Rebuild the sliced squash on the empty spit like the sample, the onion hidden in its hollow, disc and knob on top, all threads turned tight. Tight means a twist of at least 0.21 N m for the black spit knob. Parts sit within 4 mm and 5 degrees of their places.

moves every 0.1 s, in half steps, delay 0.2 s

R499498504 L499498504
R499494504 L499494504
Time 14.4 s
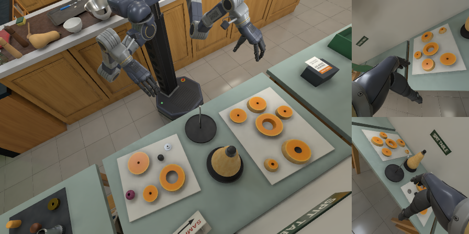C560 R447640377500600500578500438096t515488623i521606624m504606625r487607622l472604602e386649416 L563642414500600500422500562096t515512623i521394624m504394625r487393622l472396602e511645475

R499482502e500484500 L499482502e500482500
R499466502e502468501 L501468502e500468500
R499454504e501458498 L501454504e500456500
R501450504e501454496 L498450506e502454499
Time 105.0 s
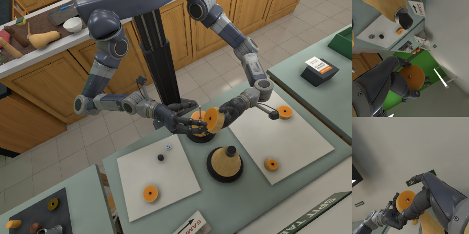C560 R501611318597521513520464409096t515487623i523606624m506607625r490541574l478539571e377640356 L514620317432438461552422533079t515497625i523401626m506405625r490457556l478458551e565645424

R516508501r500500498l501500498
R530518498498500499500t500504501i500496501m500496500
R538526499t500505501i500495501m500495500 Li500507501m500514500
R541528502i501494501m500495500
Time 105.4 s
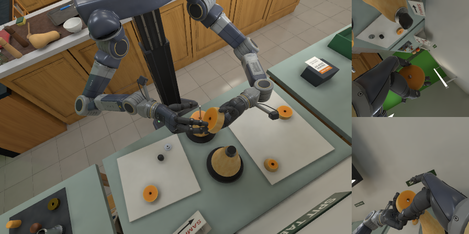C560 R503612318597521513520464409096t515488623i523606624m506607625r490540567l478539560e378641356 L514620317432438461552422533079t515497625i523401626m506405625r490457556l478458551e565645424

R535524502t500507500i501495500m500495500
R524516503t500506500i500496500m500495500
R512508503t500506500i500496500m500495500 L499498504
Rt500501500i500496500m500495500
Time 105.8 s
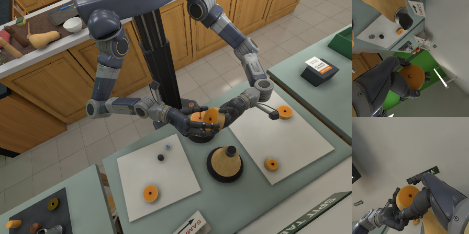C560 R511618317597521513520463409090t515494624i524598626m506600625r490540566l479539560e387648356 L515620317432438461552422533079t515497625i523401626m507404625r490457556l478458551e565645424

Ri500496500m500495500
Ri500496499m500499500
Ri500496500m500501500
Rt499504501i500499500m500499500
Rt499513501i500496500m500495500r500500499l500500499
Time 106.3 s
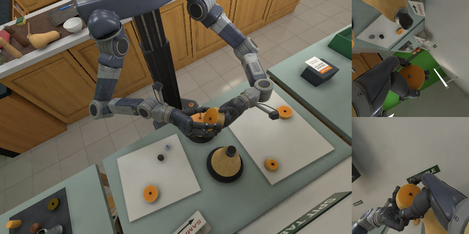C560 R513619318597520513520463409083t516496624i524591625m506595625r490540566l479539560e389650356 L514620317432438461552422533078t515496625i523401626m507404625r490457556l478458551e565645424

Rt500522501i499492501m500490500r500500497l500500497
Rt500528500i499488500m500487499l501500497 Lt501481500m499516500
Rt500526500r500500497
Rt500526500i499487500m500486499r500500497l501501497
hold
Rr500500497l500500498
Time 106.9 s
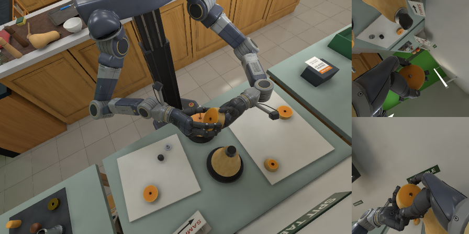C560 R513619318597520513520463409078t516499624i524590625m506594625r490540563l479539557e389650356 L515620317432438461552422533078t515496625i523401626m506404625r490457556l478458551e565645424

Ri499489500r500500497l500500498
Lt500486500i499506501m500512500
Rm500488499r500501497l500501498 Lt500495500i500502500m500504500
Lt500501500i500499500m500499500
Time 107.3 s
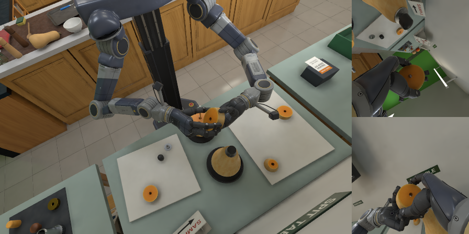C560 R513619318597521513520463409078t517499624i524590625m506594625r490540560l479540554e389650356 L515620317432438461552422533078t515496625i523401626m506405626r490457556l478458551e565645424

Lt500502500i500499500m500498500
Lt500503500i500499500m500497500
Ri499488500r499501499l500501499 Lt500503500i500498499m500497500
L503502503t500510499i500497499m500493500r500501502l500501501
L522514502i500497499m500495500r500502506l501502505
Rr500502499 L545530503499500498500t500505500m500499500
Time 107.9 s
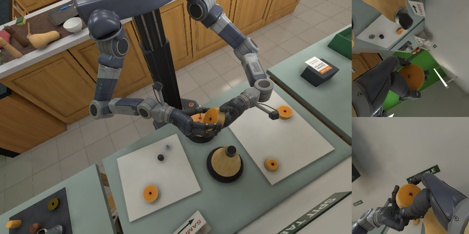C560 R513619318597521513520463409076t516500625i524589625m507593625r490541557l478541551e389650356 L515620317432438461552422533087t515501625i524397625m506400625r490457556l478458551e565645424

L566544509497502491500m500502500r500501503l500501503
L576548516493504481500i500502501r500500502l500500502
L570540523489506474500i500503501r500500502
R499498504 L560530528487508467500l501500502e524470503
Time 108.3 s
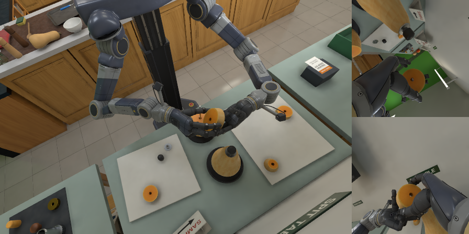C560 R512619317597521513520463409076t515500625i524589625m507593625r490543556l478542551e389650356 L524627318430440462550420534096t515509624i524395624m506397625r490459562l478460556e565645425

R497504510502500509500 L556528529486506464500r500500502e526468504
R496512513503502518500 L554526529485506466500r500500502l500500502e522470504
R497518518503504526500t503525500 L552526530487508467500
R498524522502504534500 L552526530487508465500l500500501
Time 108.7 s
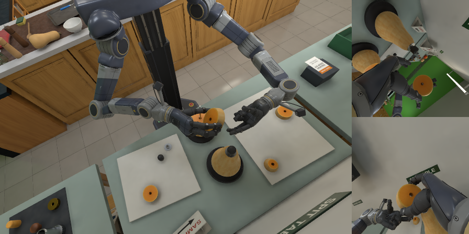C560 R513620318596523513521464409076t515500625i524589625m507593625r490543556l478541551e389649356 L538635323416455471532414540095t515508624i524398625m506397625r490459564l479461558e570640427

R498526522502506536500 L552528530487506465500r500501501
R496526522502506536500 L552526530487506465500
R495524524504504537500e511456455 L552526528485508466500
R497524524504504537500e519450451 L552526530485508466500
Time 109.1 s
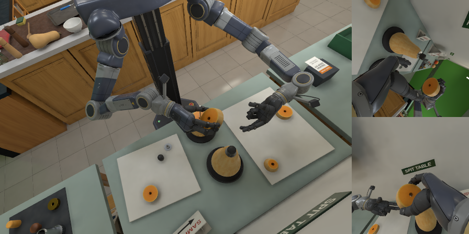C560 R512626322589544510525472407076t516500625i524589625m506593625r490543556l478541551e389645352 L549642330405475479512413548096t515508624i524398625m506397625r490459566l478461559e574635428

R498526522504506537500e526452454 L550526529487506465500
R498528522504506535500e534452456 L552524530487506465500
R497528524504504535500 L552526530487508467500
R496526528504504537500 L550526529487508467500e510484515
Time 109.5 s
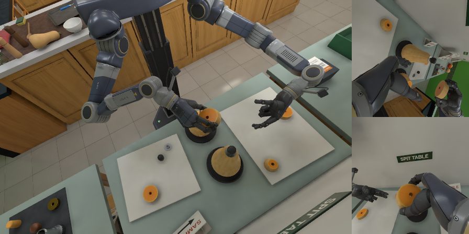C560 R511633326574567509528482406076t516500625i524589625m506593625r490543556l478541551e393635342 L561650336401499486492418557096t515508624i524398625m506397625r490460566l478461560e577631431

R493526546502506536500 L547526531486506464500e512486522
R487526565503504532500 L549524531486506464500
R481520578501502523500 L549524531487508465500
R480512580500502515500e547490489 L547526531487506465500
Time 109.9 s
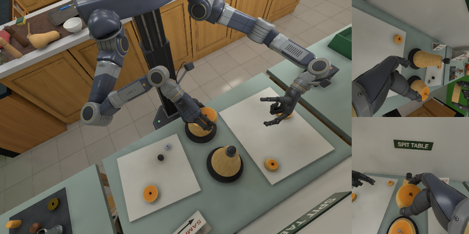C560 R509640333554584508527492404076t516500625i524589625m506593625r490543556l478541551e403626334 L573657342403523490476429566096t515508624i524398625m506397625r490460566l478461560e580628436

R484510562502502509500e536492492 L545526530485506466500
R487510542500500506500 L545526530485508466500
R493506523 L548526529487506465500
L546526528487506465500
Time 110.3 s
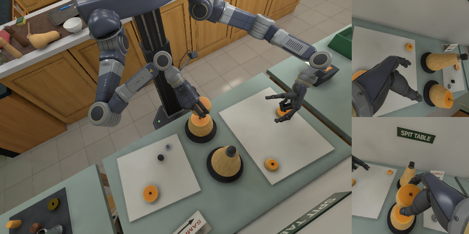C560 R505644349543590508526496403076t516500625i524589625m506593625r490543556l478541551e413623331 L585664349412547491463445574096t515508624i524398625m506397625r490460566l478461560e581628442

L545528530487506467500e499504531
L545528532487506467500
L545526532486508464500
L545526530486508464500
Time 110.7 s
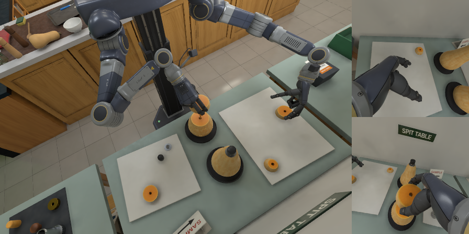C560 R505645351541591508526497404076t516500625i524589625m506593625r490543556l478541551e415623331 L596671355427567489454463581096t515508624i524398625m506397625r490460566l478461560e580630449

L545528530487506467500
L545530532487506467500
L541538529487506467500
L534546525490504472500
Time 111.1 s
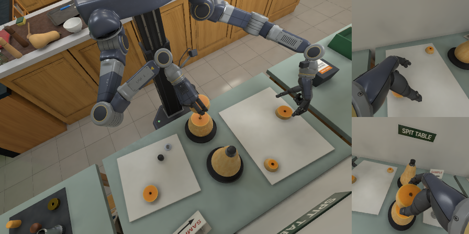C560 R505645352541591508526497404076t516500625i524589625m506593625r490543556l478541551e415623331 L608678362446582485452485587096t515508624i524398625m506397625r490460566l478461560e578634456

L522548517492504483500
L510540509496502493500e492512498
L499522502499500496500
hold
